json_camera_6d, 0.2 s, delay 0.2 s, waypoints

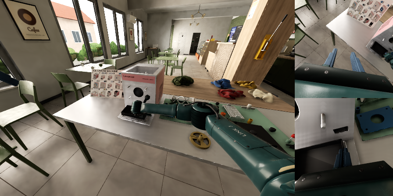R -6 106 707, 22 27 94, 95 15 -27, 2. L -471 -51 320, -13 35 93, 98 -10 18, 43. Base. Camera 529, 0 -86 -50
{"right": {"position": [-0.006, 0.106, 0.707], "rotation": [0.217, -0.950, 0.225, 0.951, 0.154, -0.268], "gripper": 0.002}, "left": {"position": [-0.471, -0.051, 0.320], "rotation": [-0.152, -0.932, 0.330, 0.980, -0.098, 0.176], "gripper": 0.043}, "base": [0.000, 0.000, 0.000]}

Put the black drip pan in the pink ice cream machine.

{"right": {"position": [-0.005, 0.106, 0.708], "rotation": [0.223, -0.950, 0.220, 0.948, 0.159, -0.274], "gripper": 0.000}, "left": {"position": [-0.471, -0.051, 0.320], "rotation": [-0.152, -0.932, 0.330, 0.980, -0.098, 0.176], "gripper": 0.043}, "base": [0.001, 0.000, -0.001]}
